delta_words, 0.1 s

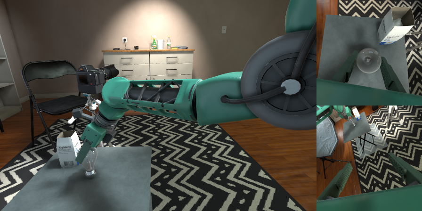R 416 137 604, -75 65 -6, 4 14 99, 104. L -239 327 458, -55 84 5, 19 7 98, 58. Base. Camera 878, 0 33 94, 100 1 0

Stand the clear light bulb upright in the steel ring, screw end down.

R right 0 L down 2 near 2 tipaway 1 close 4 B500500500
